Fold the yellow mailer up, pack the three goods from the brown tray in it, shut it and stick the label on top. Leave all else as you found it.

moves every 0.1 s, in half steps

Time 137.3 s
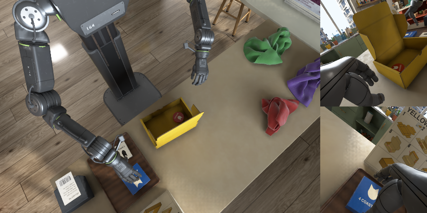C568 R458713265511599509563500422081t513489603i518589604m503590605r490590602l476588586e377662325 L530704368473593475484521596024t512479604i517443605m503442605r490442602l477440592e527654473

R506502419
R504500455
hold
R499500497497500501500
R499500502
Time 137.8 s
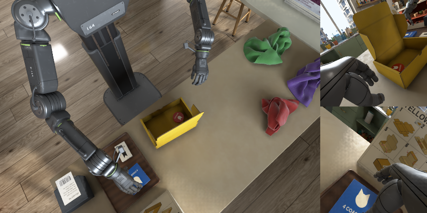C568 R459713257510599509564501424081t513489603i518589604m503590605r490590602l476588586e385658321 L530704368473593475484521596024t512479604i517443605m503442605r490442602l477440592e527654473

R499500502
hold
Rt500498499i500503498m500502499
Rt500491495i500511494m500507496r500504498l500502499
Rt498485491i500516490m500513492r500509495l499507495
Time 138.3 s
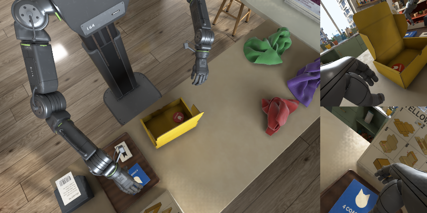C568 R459714257510599509564500423081t513484601i518596601m503594603r490592601l476589585e385658321 L530704368473593475484521596024t512479604i517443605m503442605r490442602l477440592e527654473

Rt499483488i500517488m500515489r500516489l499512491
Rt500488491i500511491m500512491r500516488l499512489
Rm500509493l498512487
Rt501498497r500506495
hold
